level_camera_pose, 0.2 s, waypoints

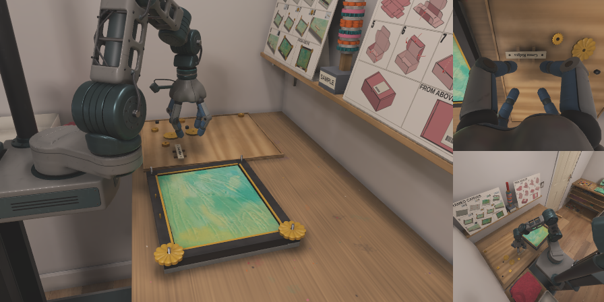R -115 426 1040, 0 100 0, 53 0 85, 66, tips 0 -43 158, 43 0 157, 0 42 157, -42 0 157. Base. Camera 520, 0 44 90, 100 -1 0
R471606510500600500553500585066t500500500i500500500m500500500r500500500 B500500500

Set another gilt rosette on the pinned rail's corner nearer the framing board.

R464606522500600500553500585066r499500500
